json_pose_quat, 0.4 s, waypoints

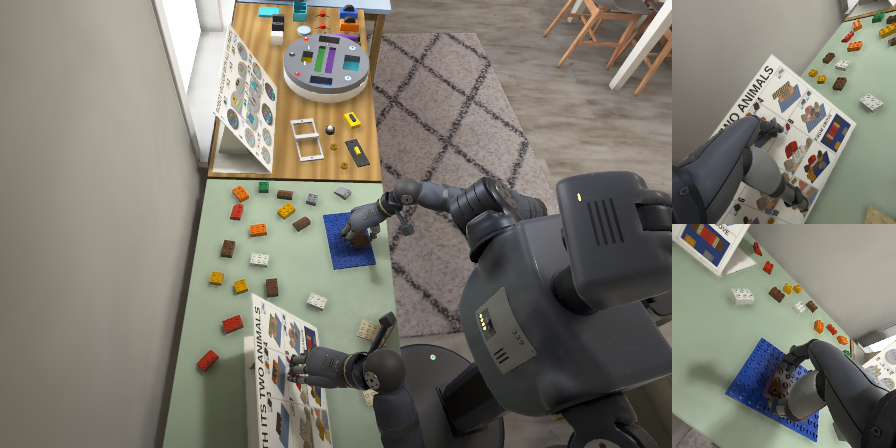R 210 -440 51, 0 0 -100, 100 -8 0, 42, tips 15 17 124, 24 75 125, 6 75 125, -10 43 56, -22 42 51. L 420 -60 202, 0 0 -100, -82 57 0, 96, tips 15 12 123, 21 -106 124, 4 -106 125, -13 -107 122, -28 -104 102. Base. Camera 533 179 1159, -20 -52 -83, -96 25 8
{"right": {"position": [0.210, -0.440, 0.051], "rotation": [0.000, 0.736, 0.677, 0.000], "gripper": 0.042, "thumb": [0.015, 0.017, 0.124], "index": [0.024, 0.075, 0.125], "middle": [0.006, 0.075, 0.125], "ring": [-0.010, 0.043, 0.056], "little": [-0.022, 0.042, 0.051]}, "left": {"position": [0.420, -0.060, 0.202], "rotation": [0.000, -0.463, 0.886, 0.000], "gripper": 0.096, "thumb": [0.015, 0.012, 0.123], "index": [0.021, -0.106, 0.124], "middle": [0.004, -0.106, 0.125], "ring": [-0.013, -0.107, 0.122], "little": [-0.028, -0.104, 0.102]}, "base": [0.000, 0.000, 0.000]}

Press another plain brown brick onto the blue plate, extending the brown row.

{"right": {"position": [0.209, -0.442, 0.037], "rotation": [0.003, 0.733, 0.681, -0.005], "gripper": 0.028, "thumb": [0.016, 0.036, 0.121], "index": [0.023, 0.066, 0.123], "middle": [0.006, 0.066, 0.123], "ring": [-0.010, 0.042, 0.056]}}
